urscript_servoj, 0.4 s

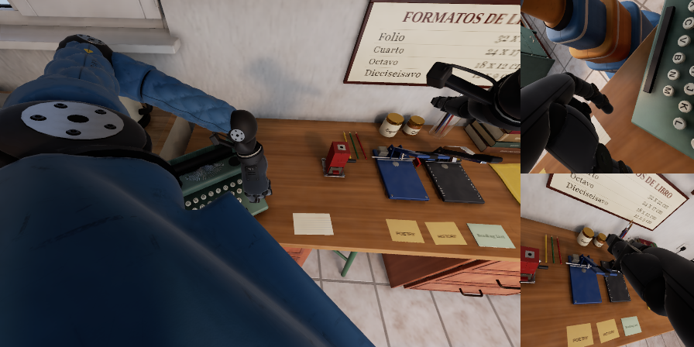R joints 107 11 -95 99 -113 78 -97, 497 49 1199, 2 2 -100, 99 16 2, 28, tips 59 103 74, 33 142 97, 6 153 101, -22 144 97. L joints 63 81 -94 130 74 -53 -91, 313 323 949, 51 12 -85, 59 67 45, 46, tips 17 -2 124, 27 -86 125, 6 -44 75, -13 -40 67. Torso joints 480. Camera 78 58 1476, 40 45 -80, 75 -66 0
servoj([1.8689, 0.1945, -1.6616, 1.7267, -1.9788, 1.3638, -1.6885]) # right
rq_move(180) # right
set_thumb([0.059, 0.103, 0.074]) # right
set_index([0.033, 0.142, 0.097]) # right
set_middle([0.006, 0.153, 0.101]) # right
set_ring([-0.022, 0.144, 0.097]) # right
servoj([1.1012, 1.4068, -1.6365, 2.2735, 1.2936, -0.9246, -1.5903]) # left
rq_move(132) # left
set_thumb([0.017, -0.002, 0.124]) # left
set_index([0.027, -0.086, 0.125]) # left
set_middle([0.006, -0.044, 0.075]) # left
set_ring([-0.013, -0.040, 0.067]) # left
set_torso([0.480])

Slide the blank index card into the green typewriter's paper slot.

servoj([1.7053, 0.2256, -1.7815, 1.8487, -2.2318, 1.1608, -1.6886]) # right
set_thumb([0.057, 0.103, 0.074]) # right
set_index([0.033, 0.143, 0.096]) # right
set_middle([0.006, 0.152, 0.102]) # right
rq_move(198) # left
set_thumb([0.017, -0.020, 0.124]) # left
set_index([0.026, -0.071, 0.125]) # left
set_middle([0.006, -0.043, 0.075]) # left
